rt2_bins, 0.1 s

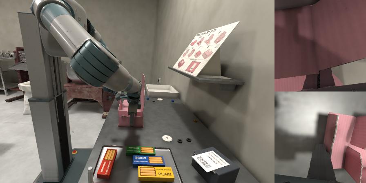R 450 -176 43, 1 25 -97, 3 97 25, 0. L 480 169 58, 89 -1 -45, 2 100 0, 2. Base. Camera 418 -889 461, 7 96 -28, 100 -6 6

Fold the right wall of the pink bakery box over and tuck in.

0 128 128 122 114 128 128 254 128 128 128 128 128 128 254 128 128 128
